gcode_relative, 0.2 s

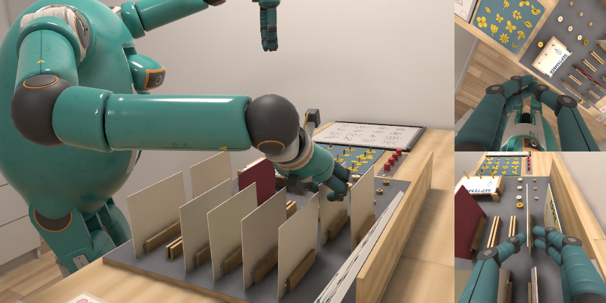R 492 -453 114, 45 64 -62, 83 -55 4, 10, tips 0 -14 146, 12 13 147, -12 14 147. L 468 -18 336, 1 0 -100, -1 -100 0, 0, tips 0 5 145, 12 -3 146, -12 -3 146. Base. Camera 312 -1148 375, 3 96 -26, 100 -4 -5

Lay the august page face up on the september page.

T1 G91 G1 X0.1 Y0.2 Z-0.6 A0.0 B0.0 C0.0 S0.5
T1 M100 (thumb) 0.0 2.7 0.1
T1 M100 (index) 0.0 -2.8 0.1
T1 M100 (middle) 0.0 -2.3 -0.1
